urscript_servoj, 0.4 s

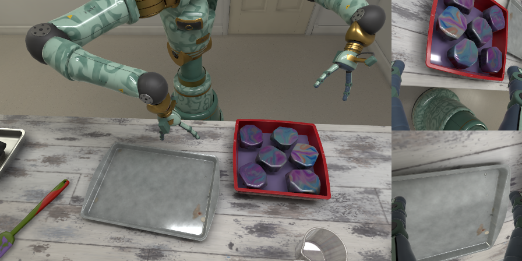R joints 106 88 -115 121 85 -66 -7, 326 -304 948, 19 14 -97, 75 62 24, 83, tips 0 -50 97, 0 49 97. L joints 80 32 -71 74 -76 60 -89, 522 35 1027, 20 -69 -70, -58 -66 48, 83, tips 0 50 96, 0 -49 97. Torso joints 405. Camera 644 -487 1463, -47 36 -80, 65 76 -5
servoj([1.8558, 1.5421, -2.0063, 2.1089, 1.4810, -1.1449, -0.1240]) # right
rq_move(0) # right
set_thumb([0.000, -0.050, 0.097]) # right
set_index([0.000, 0.049, 0.097]) # right
servoj([1.3994, 0.5623, -1.2467, 1.2924, -1.3308, 1.0514, -1.5472]) # left
rq_move(0) # left
set_thumb([0.000, 0.050, 0.096]) # left
set_index([0.000, -0.049, 0.097]) # left
set_torso([0.405])

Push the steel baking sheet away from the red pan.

servoj([1.7691, 1.5789, -2.0405, 2.1796, 1.4667, -1.2710, -0.0752]) # right
set_thumb([0.000, -0.049, 0.097]) # right
set_index([0.000, 0.050, 0.096]) # right
servoj([1.3989, 0.5602, -1.2463, 1.2886, -1.3297, 1.0517, -1.5498]) # left
